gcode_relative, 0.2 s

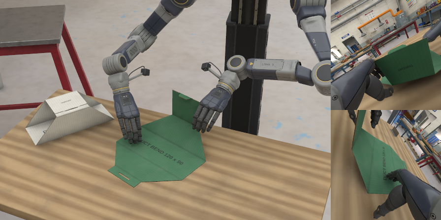R 409 -329 17, 0 -2 -100, 80 60 -2, 96, tips 15 -12 123, 21 106 124, 4 106 125, -13 107 122, -28 104 102. L 407 -89 74, 32 -28 -90, -89 23 -39, 41, tips 15 -19 124, 21 -75 125, 4 -75 125, -12 -76 122, -28 -77 110. Base. Camera 1753 166 1071, -80 -22 -56, -25 97 -2

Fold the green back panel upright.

T2 G91 G1 X4.4 Y7.6 Z-17.3 A-5.1 B-5.6 C3.5 S44.6
T2 M100 (thumb) -0.1 1.1 -0.1
T2 M100 (index) 0.0 -1.1 0.0
T2 M100 (little) -0.2 -1.4 0.1
